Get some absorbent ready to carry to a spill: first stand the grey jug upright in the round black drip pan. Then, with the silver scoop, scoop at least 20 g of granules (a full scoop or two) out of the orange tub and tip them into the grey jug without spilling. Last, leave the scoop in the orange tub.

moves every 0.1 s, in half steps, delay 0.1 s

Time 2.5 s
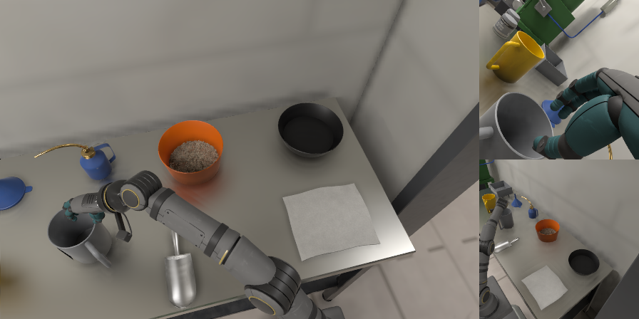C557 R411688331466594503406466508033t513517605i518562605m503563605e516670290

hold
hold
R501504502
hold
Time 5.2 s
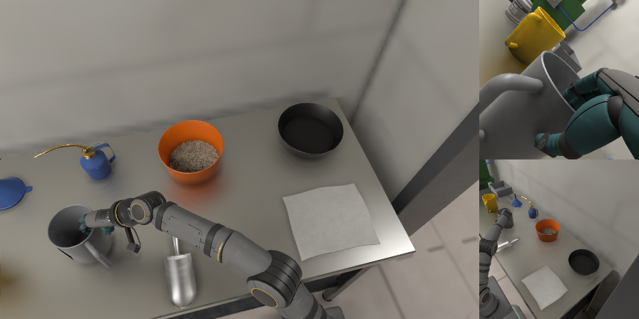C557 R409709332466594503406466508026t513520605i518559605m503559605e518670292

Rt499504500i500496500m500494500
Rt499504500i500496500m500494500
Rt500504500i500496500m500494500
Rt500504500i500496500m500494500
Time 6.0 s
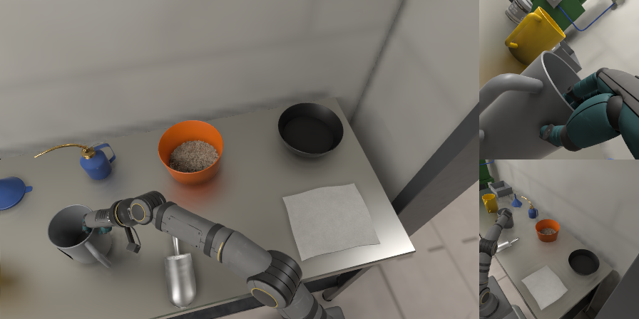C557 R409709332466594503406466508005t513530605i518550605m503545606e518670292

Rt500500499i500495500
Ri500495500
Rt500508498i500495499m500497499
Rt502523491i499489494m501493496
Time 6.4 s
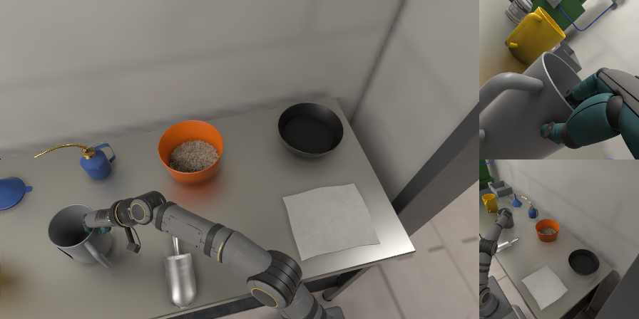C557 R409709332466594503406466508002t513531604i518545606m503545605e518670292

Rt505535482i498481489m501489494
Rt506536477i498478486m501487492
Rt505534479m500486492
hold
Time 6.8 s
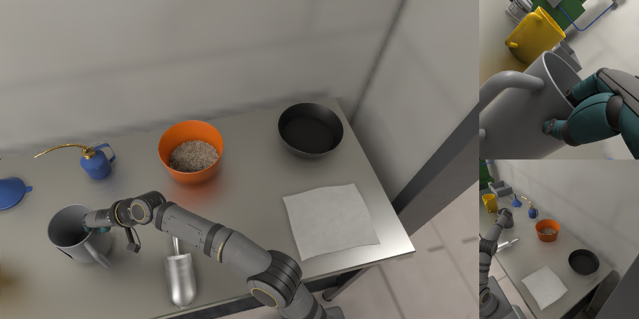C557 R409709332466594503406466508000t513535604i518545605m505545605e518670292

Ri498477486
hold
hold
R503476501
R503450501
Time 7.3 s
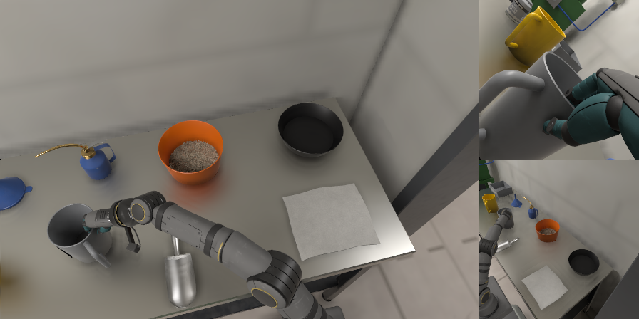C557 R410709332466594503406466508000t513536604i518545605m503545605e518670292

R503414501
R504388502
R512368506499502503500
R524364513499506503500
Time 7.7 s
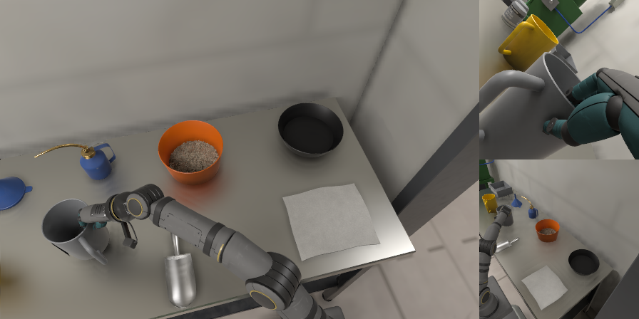C557 R410699332466594503406466508000t513536604i518545605m503545605e517670291

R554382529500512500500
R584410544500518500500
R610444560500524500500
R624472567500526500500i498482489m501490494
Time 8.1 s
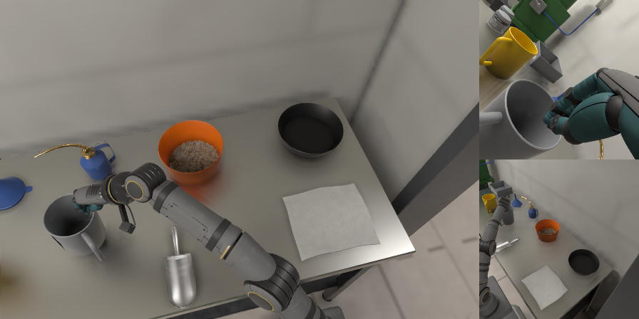C557 R418679337466594505407466514000t511543601i518541603m503541604e521667290

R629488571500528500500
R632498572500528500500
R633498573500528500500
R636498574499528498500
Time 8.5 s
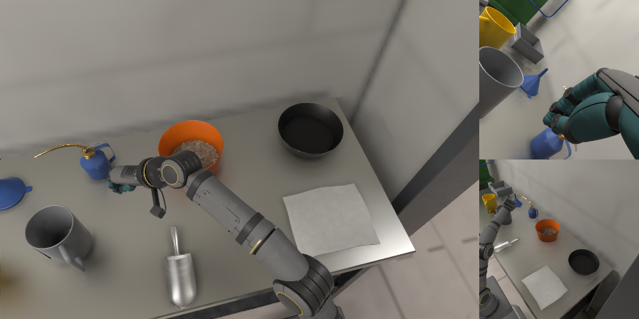C557 R434677346467594509410465525000t512543601i518541603m503541604e531660287

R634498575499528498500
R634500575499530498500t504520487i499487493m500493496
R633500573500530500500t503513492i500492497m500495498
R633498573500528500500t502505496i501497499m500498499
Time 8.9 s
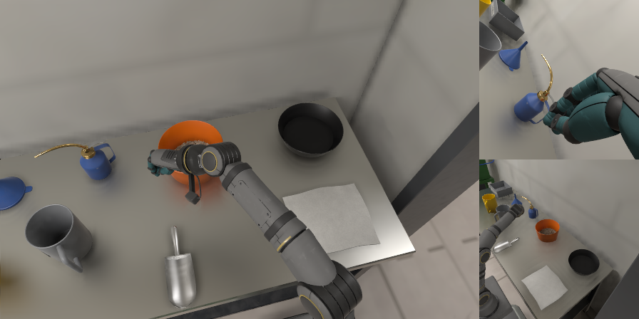C557 R455677358468594514415465539000t511543601i518541603m503541604e540655282

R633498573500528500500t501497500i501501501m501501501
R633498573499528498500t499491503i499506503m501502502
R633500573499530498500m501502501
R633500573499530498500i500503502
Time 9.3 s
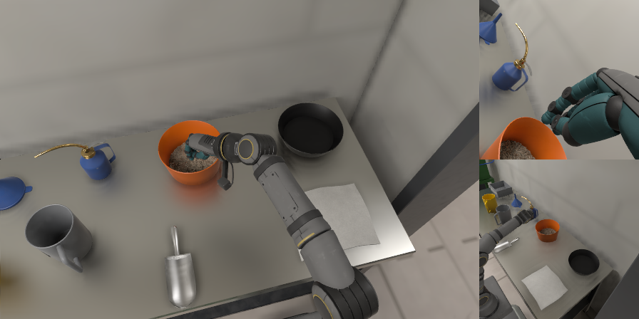C557 R476677369471594519422465551000t512544599i519542604m503541604e545653280

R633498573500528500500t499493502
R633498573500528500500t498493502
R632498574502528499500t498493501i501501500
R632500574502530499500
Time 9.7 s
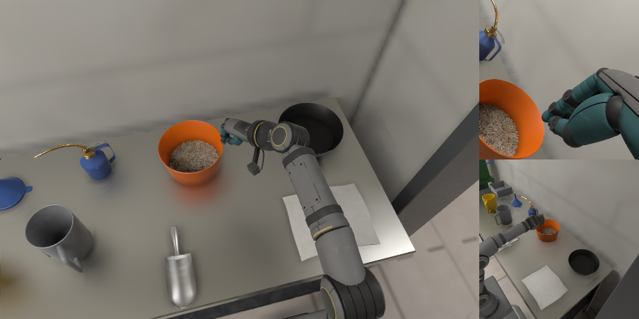C557 R496677381474594522430466563000t512542600i520544606m503541604e548653281

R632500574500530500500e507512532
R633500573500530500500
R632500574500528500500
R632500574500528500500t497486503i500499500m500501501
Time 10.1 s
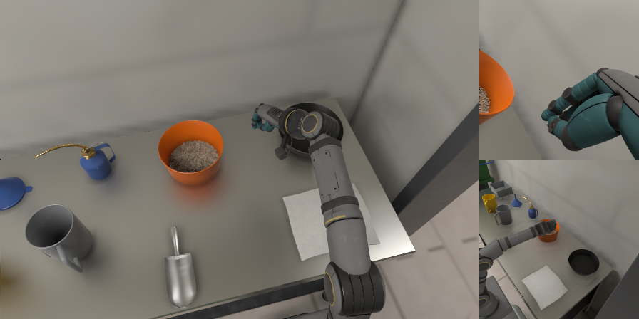C557 R517677392478594526441466573000t513540599i521546606m503541604e550655286

R633498573500528500500t497489503
R633498573500530500500i499498500
R630500573502530499500t499496501
R632500574502530499500t500499501i499498499
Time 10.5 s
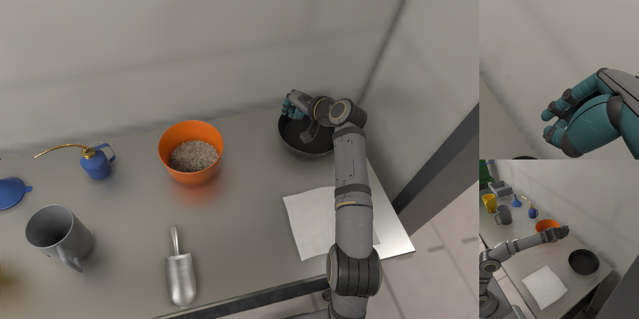C557 R537676404482594529453466581001t510530602i521545606m503542605e553659295

R629508574502528499500t501500501i499498499
R625518572500528500500t502503499i498495498m500498499
R603548558500522500500t503517494i498488495m501494497
R576574543502516499500t505528485i497482489m501489494
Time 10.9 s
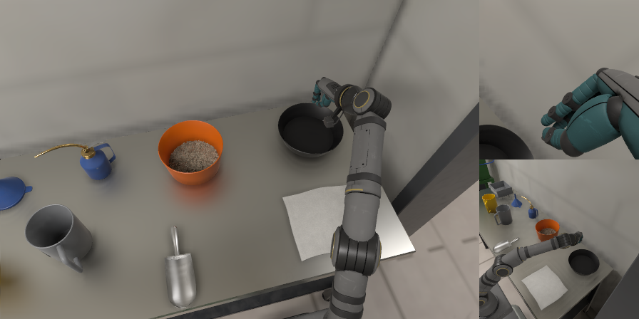C557 R557677415487594531466466588000t511529603i518539604m503541605e559669307

R546582524502510499500t505527485i499483489
R522574511t505518491i501489494m500494497
R508550504t502495503i503510504m500503501
Rt502495503m500503501
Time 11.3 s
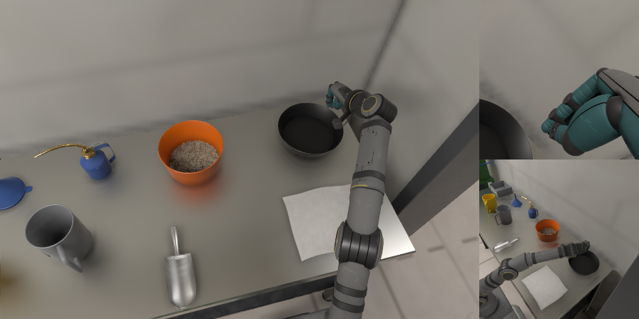C557 R567689420489594533472466590000t509536600i517533601m503540604e562673309

Rt502497503m500502501
hold
hold
Rt501502500
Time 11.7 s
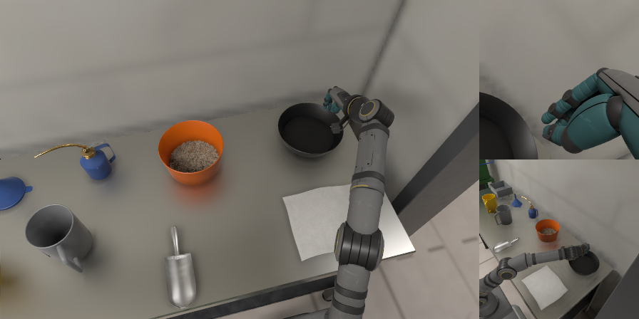C557 R567692421490594533472466590000t511532604i519543606m503542605e562672308

Rt501502500i499500500
Ri499499500
R502496499t501502501
R502486499t501502501m500499500e497486499
R500468500t501503501e497468499
R500450500t502506498i499494498m501497499e498452501
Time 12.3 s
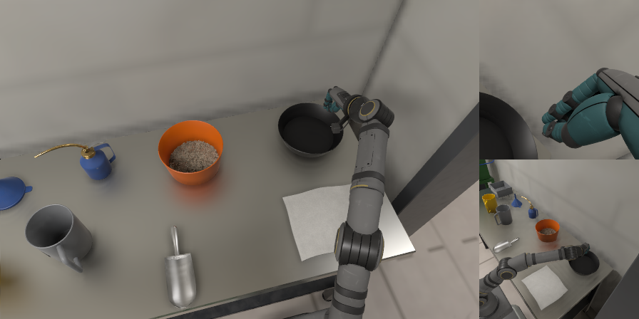C557 R567692420490594533472466590000t512534604i518543606m503542606e562671308

R500434500t503516493i498488495m501494497e499446503
R500432500t502514494i498490496m501495497e501446504
R500434500i498490496e501446502
R500440500t501506497i500494498m500498499e501444502
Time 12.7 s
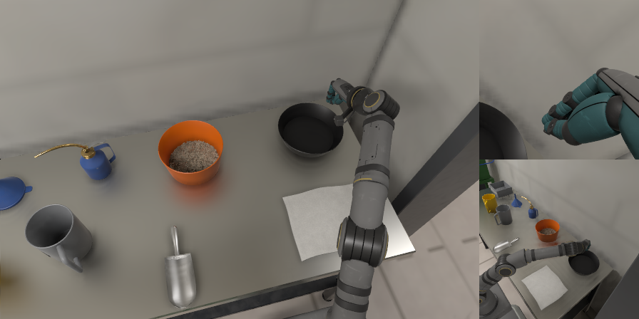C557 R568683420490594533472466590000t512537604i518541605m504541605e562664309

R500442500t501501499i501498499m499500500e500444500
R500442500e500444500
R500444500t501502499i500499500e500444500
R500444500e500444500
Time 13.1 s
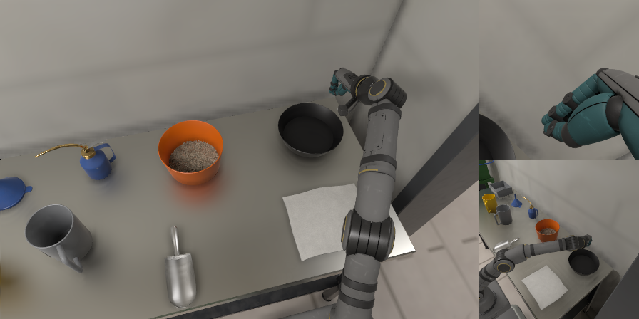C557 R567672420490594533472466590000t511534604i518540605m503541605e562653309

R500450500t501503499e500442500
R500462500e499444498
hold
R500490500
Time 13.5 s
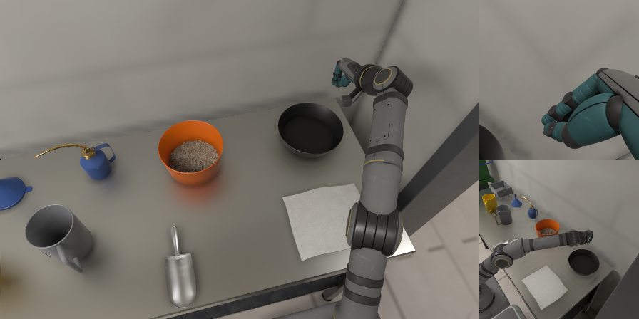C557 R567666420490594533472466590000t511535604i518541605m503541605e562646309

hold
hold
R480498489500496500500
R458502478500492500500t500498500i501504501m500503500
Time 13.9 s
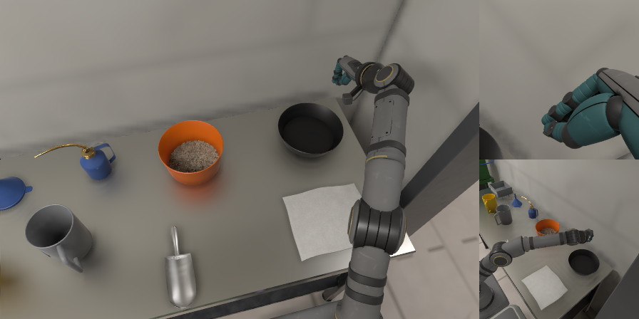C557 R567665420490594533472466590000t511535604i518541605m503541605e561644308

R424504460500486500500t500489500i502514502m500512501
R399506446500482500500t500482500i501519501m499519500
R381506436500478500500t501483500i501520501m501514499
R372508430500476500500i499514499m501512499
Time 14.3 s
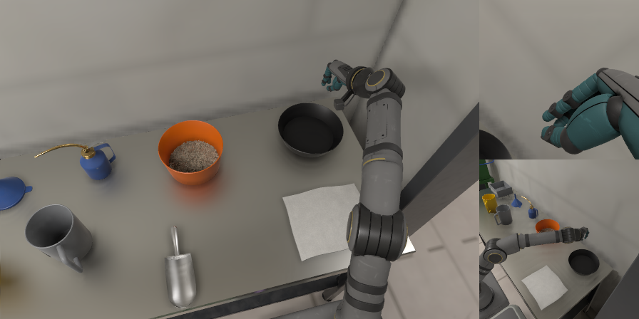C557 R558665416488594532467465588012t511526604i519550608m503551606e558638303

R367508427499476498500t501495500i499507498m501506500
R367510427497476499500
R364508426497476499500
R365510428498476501500t501501501i499500500
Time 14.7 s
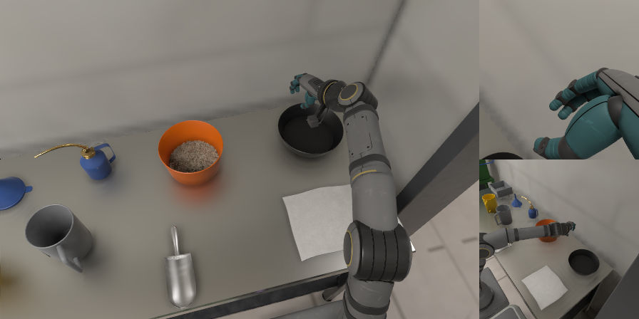C557 R538667405484594531457465583034t512515604i518563606m504562605e553631292

R365508428500474500500
R365510428500474500500
R365508428500474500500
R365508428498476501500
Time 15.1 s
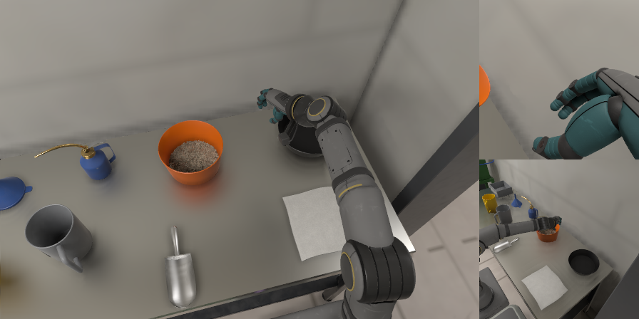C557 R517668394481594528446466577034t513516605i518563605m504562605e550627284

R365510428498476501500
R367508427498476501500
R365510428500474500500
R365508428500474500500
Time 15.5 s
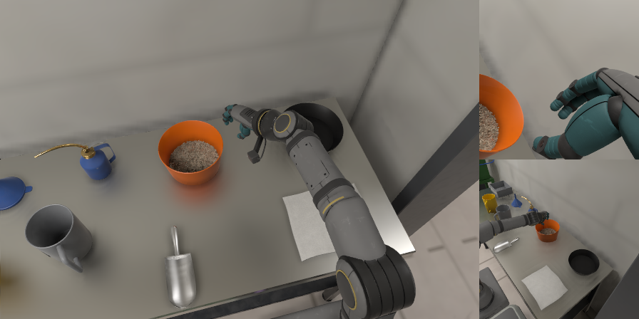C557 R495670382477594525437466569033t513516605i517563605m504562605e548626280

R366508429500474500500
R366508429498476501500
R366508429498476501500
R365510428500476500500
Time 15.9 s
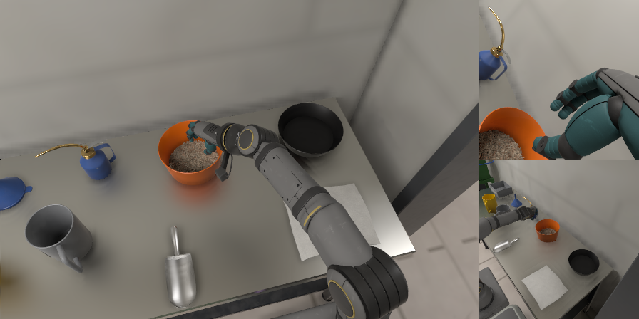C557 R474671371474594522428466560033t513516605i517563605m504562605e545626280

R365510428500476500500
R365508428500476500500
R366508429500476500500
R367510427501474502500
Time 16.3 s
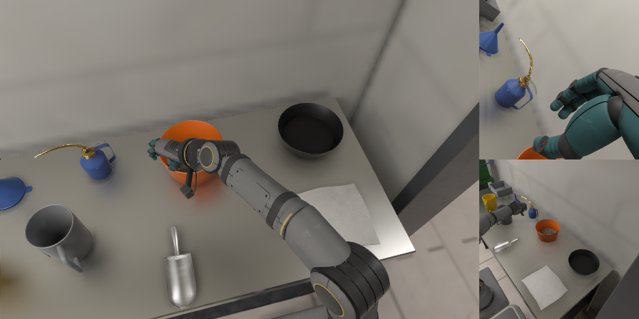C557 R453673360472594518421466550033t513516605i517563605m504562605e539628282

R367510427499476503500
R367514427499476503500
R366520429498478501500
R369532430500480500500
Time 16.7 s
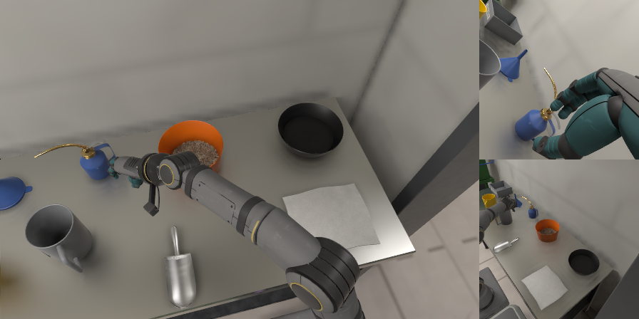C557 R432674349469594514415466540033t513516605i517563605m504562605e530632285

R373546432501486502500
R380560435501490502500
R389570441
R399574446
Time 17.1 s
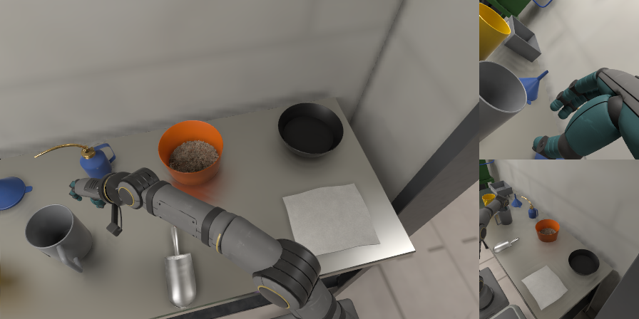C557 R412681338468594511411466532033t513516605i517563605m504562605e518640287

R418566455
R439552464
R464534479
hold
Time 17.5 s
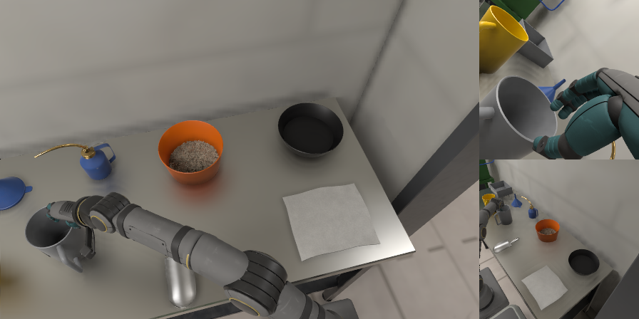C557 R397691330468594511411466531033t513516605i517563605m504562605e507649285

hold
R500500500
hold
hold
R501516502
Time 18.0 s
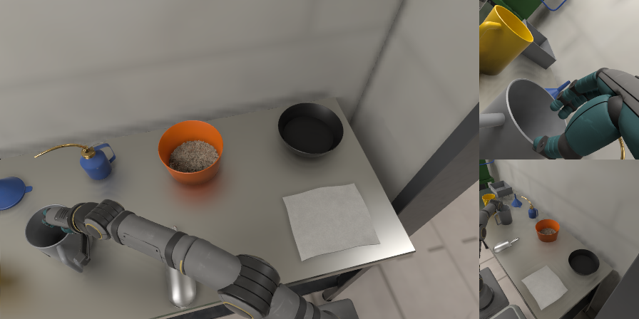C557 R395694329468594511411466531033t513516605i517563605m504562605e505651285

R501536502
R501560502
R503570501
R503570501
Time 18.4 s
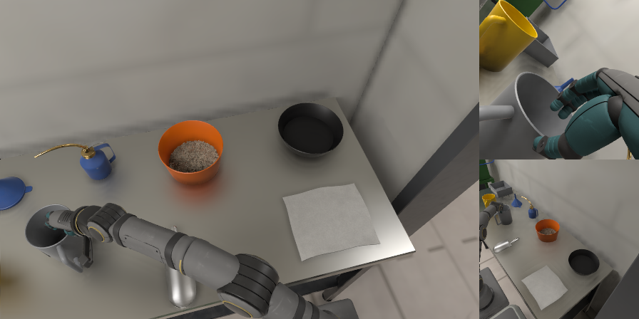C557 R395701329468594511411466531033t513516605i517563605m504562605e504653286

R503560501
R503540501
hold
hold
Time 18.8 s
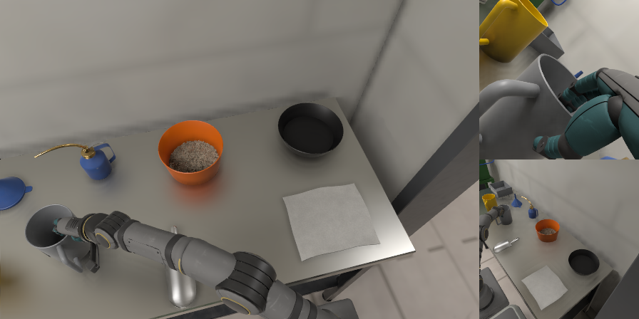C557 R395709329468594511411466531033t513516605i517563605m504562605e504654287

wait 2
R501498502t500503500i500497500m500498500
Rt500505500i500494500m500495500
Rt500505500
Rt500505500i500494500m500495500
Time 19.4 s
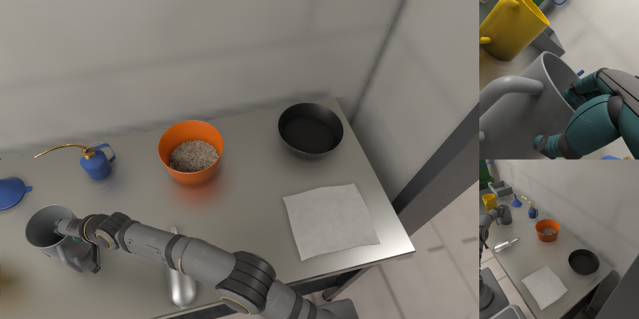C557 R395709329468594511411466531029t513519605i517560606m504561605e504655287

Rt500505500i500494500m500495500
Rt500505500i500494500m500495500
Rt499504500i500494500m500495500
Rt499505500i500494500m500495500
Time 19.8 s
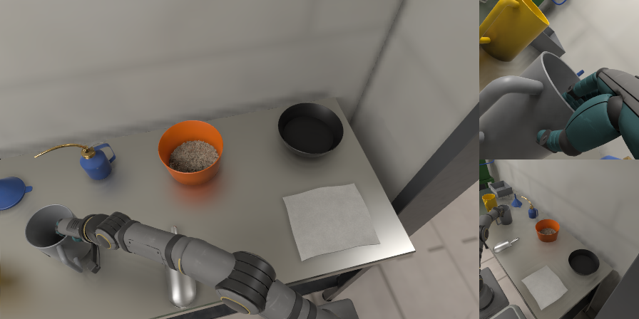C557 R395709329468594511411466531017t513524605i517553606m504554605e504655287

Rt500505500i500494500m500495500
Rt500505500i500494500m500495500
Rt500505500i500494500m500495500
Rt500505500m500495500
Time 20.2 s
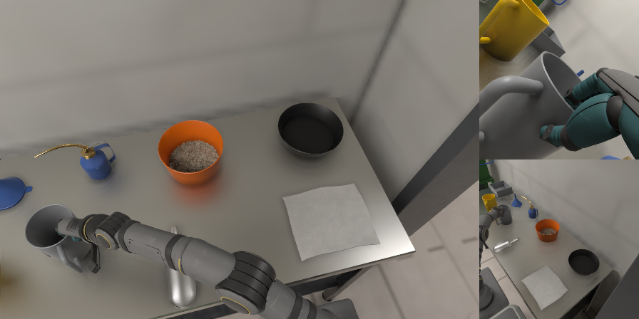C557 R395709329468594511411466531004t513530605i518546606m504548605e504655287

Rt500501500i500497499m500495500
Rt501510497i500493498m500499499
Rt503524489i499485493m500495496
Rt506536479i498479488m501490493
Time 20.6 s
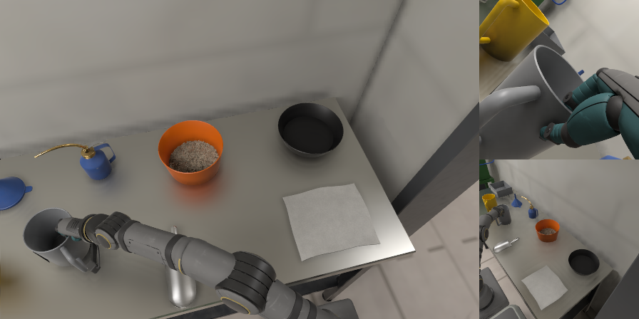C557 R395709329468594511411466531001t512530606i518542605m504545606e504655287

Rt507538477i497477487m501488493
Rt507535478i498476486
Rm499487493
R503496501
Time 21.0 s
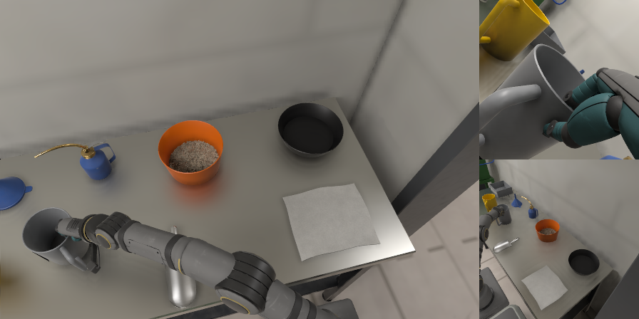C557 R395709329468594511411466531000t511534604i518542605m502545605e503655287

R503486501
R503474501
R501458502
R501446502e500488486
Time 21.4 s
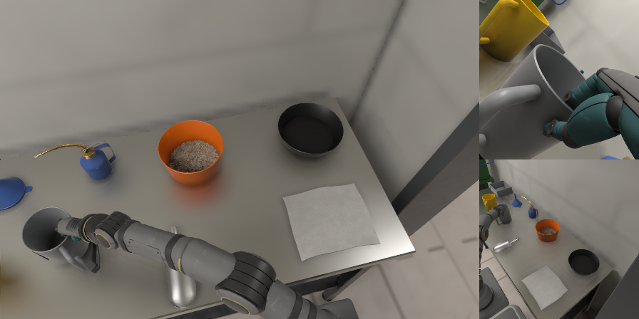C557 R395708329468594511411466531000t511534604i518542605m504545605e504654287

R503444501
R502448499
R503462501
hold
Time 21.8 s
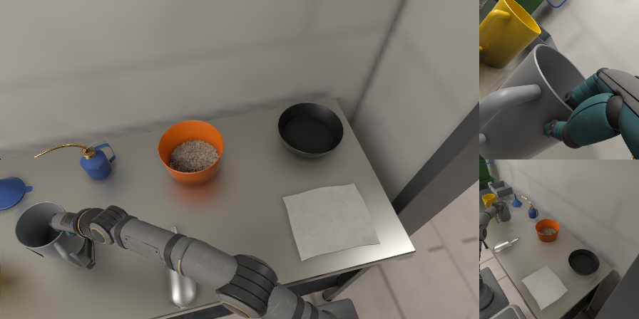C557 R395700329468594511411466531000t511534604i518542605m504545605e504652285

hold
Rt508534479m501487492
hold
hold
